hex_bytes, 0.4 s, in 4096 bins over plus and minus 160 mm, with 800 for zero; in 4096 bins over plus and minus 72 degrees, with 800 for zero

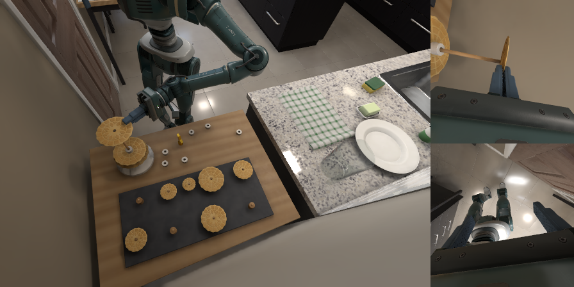R -488 395 797, 0 100 0, -88 0 47, 110. L -250 532 360, -65 1 -76, -2 -100 1, 3. Base. Camera 758, 6 88 48, 100 -7 0

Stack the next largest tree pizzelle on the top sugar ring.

8008008008008008000007ED5167FB84C7FF804FF9800800800
